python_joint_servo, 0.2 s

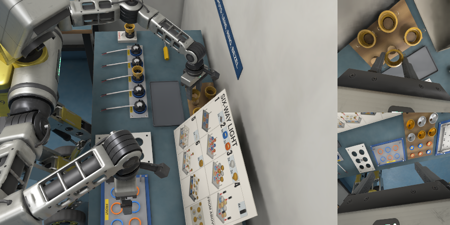R joints 14 111 10 114 -61 102 -153, 301 -390 310, 0 0 -100, 0 -100 0, 110. L joints 88 15 -101 59 95 -71 -4, 582 76 70, 10 -11 -99, -75 -67 0, 47. Torso joints 335. Base. Camera 318 -680 1081, 12 55 -83, 99 -11 7
right.servo_j([0.243, 1.934, 0.166, 1.994, -1.065, 1.783, -2.677])
right.gripper.move(0.110)
left.servo_j([1.543, 0.265, -1.757, 1.036, 1.655, -1.241, -0.077])
left.gripper.move(0.047)
torso.move(0.335)
base.move(0.000, 0.000, 0.000)

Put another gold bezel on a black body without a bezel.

right.servo_j([0.244, 1.932, 0.165, 1.996, -1.066, 1.783, -2.677])
left.servo_j([1.614, 0.392, -1.796, 1.329, 1.625, -1.248, 0.090])
left.gripper.move(0.043)
